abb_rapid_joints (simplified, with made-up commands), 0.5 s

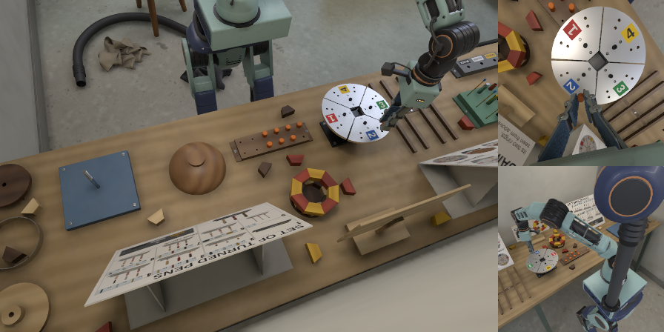R joints -55 47 -41 82 32 64 125, 532 276 969, 0 -1 -100, -89 46 0, 14. Torso joints 376. Base. Camera 855 -318 1662, -40 22 -89, 34 94 8
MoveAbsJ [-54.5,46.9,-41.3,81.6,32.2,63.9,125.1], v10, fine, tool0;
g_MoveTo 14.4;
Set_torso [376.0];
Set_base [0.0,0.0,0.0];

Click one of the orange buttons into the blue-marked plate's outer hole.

MoveAbsJ [-53.9,49.3,-40.2,80.4,33.2,62.7,125.4], v40, fine, tool0;
g_MoveTo 0.2;
Set_base [0.0,-0.1,0.0];
